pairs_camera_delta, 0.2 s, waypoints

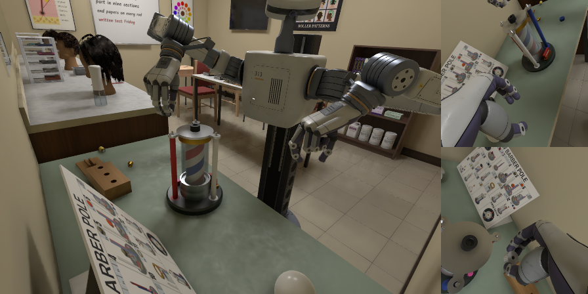R -145 -103 630, -5 90 44, -29 41 -87, 17, tips 15 30 124, 24 61 125, 7 63 125, -10 42 56, -22 41 51. L 216 21 542, -4 90 44, 100 5 0, 41, tips 14 -19 125, 24 -74 125, 6 -74 125, -10 -41 66, -21 -39 60. Base. Camera 470, 5 -90 -44

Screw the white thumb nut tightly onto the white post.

R: position x=+40 y=-10 z=-31 rotation rx=-0.1 ry=+0.0 rz=+0.1 grip=-15 thumb thumb_x=+2 thumb_y=+14 thumb_z=-4 index index_x=-2 index_y=-8 index_z=-3 middle middle_x=+0 middle_y=-6 middle_z=-2 ring ring_x=-1 ring_y=+0 ring_z=+1 little little_x=+1 little_y=+0 little_z=+0 | L: position x=+0 y=+0 z=+0 rotation rx=+0.0 ry=+0.0 rz=+0.0 grip=+1 thumb thumb_x=+0 thumb_y=+0 thumb_z=+0 index index_x=+0 index_y=-1 index_z=+0 middle middle_x=+0 middle_y=+0 middle_z=+0 ring ring_x=+0 ring_y=+0 ring_z=-1 little little_x=+0 little_y=+0 little_z=+0
